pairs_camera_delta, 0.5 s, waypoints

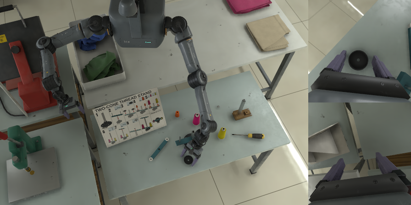R -498 71 1983, 31 63 71, -94 32 13, 94. L 212 356 1957, -32 77 55, -73 -58 37, 78. Base. Camera 1899, -4 -50 -86

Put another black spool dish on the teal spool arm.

R: position x=+0 y=+0 z=+0 | L: position x=+0 y=+2 z=+1 rotation rx=-0.1 ry=-0.1 rz=-0.4 grip=-25 | base forward=+0 left=+0 turn_left=+0.0
